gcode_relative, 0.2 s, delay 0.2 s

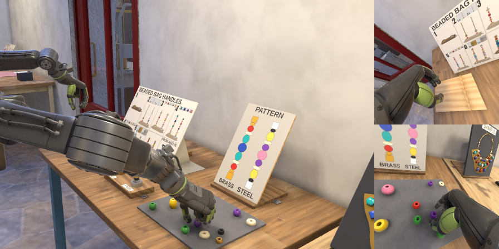R 481 -407 32, 19 23 -95, 74 -67 -1, 20, tips 15 22 124, 15 72 125, 7 43 74, -10 40 66, -21 39 59. L 522 330 207, 1 0 -100, -99 -17 -1, 25, tips 15 -27 125, 23 -67 125, 6 -66 126, -10 -40 66, -21 -39 60. Base. Camera -145 -1018 547, 66 70 -27, 73 -69 2

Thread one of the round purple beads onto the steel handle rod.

T1 G91 G1 X-0.4 Y0.6 Z-1.2
T2 G91 G1 X0.0 Y0.0 Z0.0 A0.0 B0.0 C0.0 S24.7
